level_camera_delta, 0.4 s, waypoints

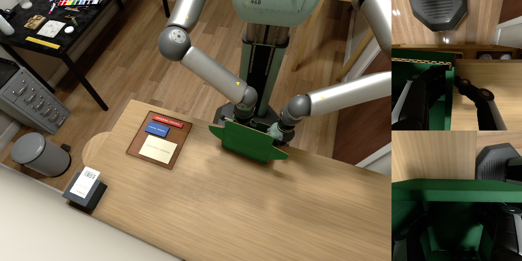R 112 934 465, 0 100 1, 35 -1 94, 78, tips 0 -49 145, 23 46 146, 0 46 146, -23 46 146. L 261 918 415, -1 100 -1, 90 1 -44, 4, tips 0 1 142, 23 -20 145, 0 -20 145, -23 -20 145. Base. Camera 1774, -8 88 47, 100 9 0

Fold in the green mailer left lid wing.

R498509503500499502499t500501500i500500501m500500501r500501501 L500502499500500499502t500501500i500499500m500499500r500499500 B500500500
